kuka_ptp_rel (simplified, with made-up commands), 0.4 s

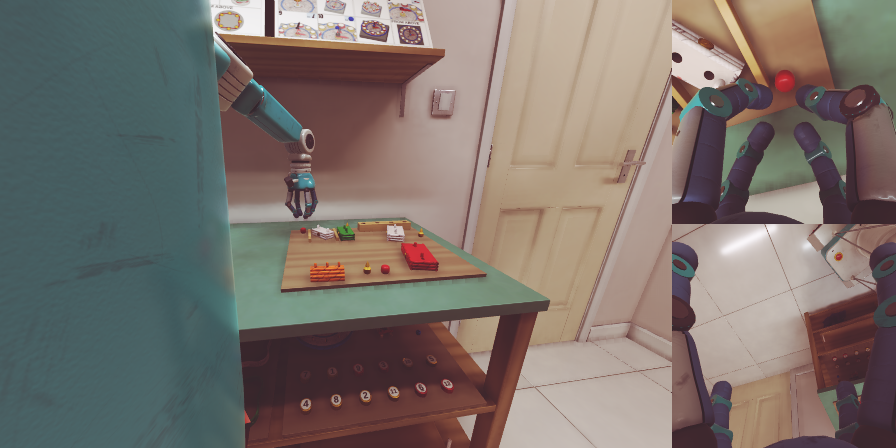R joints 20 146 6 99 -30 102 106, 274 -390 1247, 0 0 -100, 0 100 0, 126, tips 0 -73 123, 72 0 123, 0 72 123, -72 0 123. L joints 82 89 -119 51 131 -67 -33, 385 730 872, 0 -1 -100, -100 -2 0, 26, tips 0 20 123, 20 0 123, 0 -19 123, -20 0 123. Torso joints 397. Base. Head 60 16. Camera 124 81 1036, 49 83 -28, 86 -51 0

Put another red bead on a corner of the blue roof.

L: PTP_REL {A1 -1.34, A2 -0.62, A3 0.34, A4 -0.36, A5 0.63, A6 0.83, A7 -0.25}
L: GRIP(26.4)
